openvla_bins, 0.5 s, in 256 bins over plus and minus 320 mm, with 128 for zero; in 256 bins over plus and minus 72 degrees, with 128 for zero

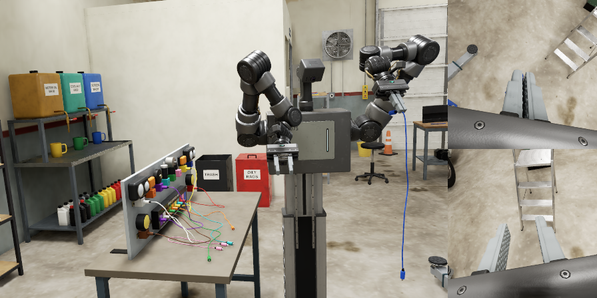R 204 73 1321, -4 62 -78, -100 4 8, 33. L 611 -138 1352, 17 81 -56, -98 8 -18, 3. Base. Camera 1584, -5 -98 -17

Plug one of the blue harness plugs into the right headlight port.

128 128 128 128 128 128 77 128 128 128 128 128 128 10 125 128 128
